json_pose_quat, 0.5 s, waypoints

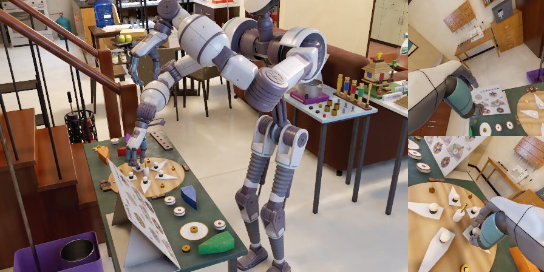R 603 -301 852, 0 -2 -100, 95 31 -1, 24, tips 21 36 154, 29 80 155, 6 80 155. L 693 6 1371, -1 0 -100, -100 0 1, 50, tips 22 -23 153, 30 -93 155, 6 -93 154. Camera 1436 1262 1819, -56 -70 -43, -77 64 -3
{"right": {"position": [0.603, -0.301, 0.852], "rotation": [0.004, 0.587, 0.809, -0.007], "gripper": 0.024, "thumb": [0.021, 0.036, 0.154], "index": [0.029, 0.080, 0.155], "middle": [0.006, 0.080, 0.155]}, "left": {"position": [0.693, 0.006, 1.371], "rotation": [0.003, 0.707, -0.707, -0.001], "gripper": 0.050, "thumb": [0.022, -0.023, 0.153], "index": [0.030, -0.093, 0.155], "middle": [0.006, -0.093, 0.154]}}

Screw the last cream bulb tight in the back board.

{"right": {"position": [0.602, -0.305, 0.852], "rotation": [0.001, 0.305, 0.952, 0.002], "index": [0.030, 0.080, 0.155], "middle": [0.006, 0.079, 0.155]}, "left": {"position": [0.694, 0.006, 1.371], "gripper": 0.051, "thumb": [0.022, -0.022, 0.154], "index": [0.030, -0.094, 0.155], "middle": [0.006, -0.093, 0.155]}}
